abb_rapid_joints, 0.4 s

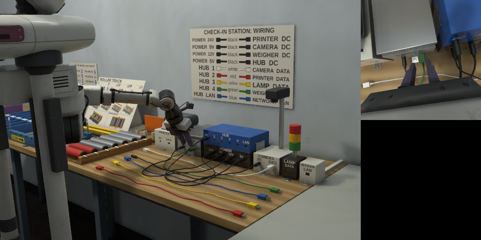R joints -60 96 97 101 -72 -61 -49, 857 97 70, 50 2 -87, 3 -100 -1, 27. Torso joints 593. Base. Camera -360 -1030 523, 71 67 -21, 68 -73 -4
MoveAbsJ [-60.1,96.1,96.5,100.6,-72.3,-61.4,-48.5], vmax, fine, tool0;
g_MoveTo 26.8;
Set_torso [593.2];
Set_base [0.0,0.0,0.0];

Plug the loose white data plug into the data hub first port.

MoveAbsJ [-61.2,98.2,96.3,102.2,-69.1,-67.8,-65.2], vmax, fine, tool0;
Set_base [0.1,0.0,0.0];
